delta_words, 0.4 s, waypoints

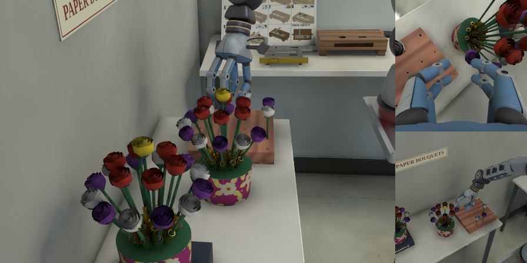R 49 429 984, -21 88 -42, -58 -46 -68, 38, tips 18 -28 146, 18 26 146, -18 28 147, -18 -28 147. Camera 575, -2 47 88, 100 5 0

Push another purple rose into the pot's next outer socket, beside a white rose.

R down 3 near 1 tipaway 0 open 4t500500500i500504502m500500499r500500500
